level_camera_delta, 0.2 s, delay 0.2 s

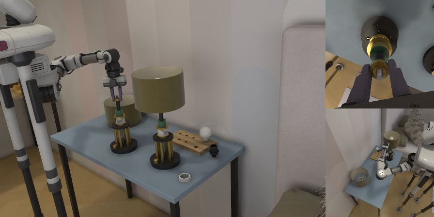R -279 519 1568, 0 100 0, 100 0 -8, 27. Base. Camera 802, -3 35 94, 100 8 0

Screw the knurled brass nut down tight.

R500500502501601500473 B500500500
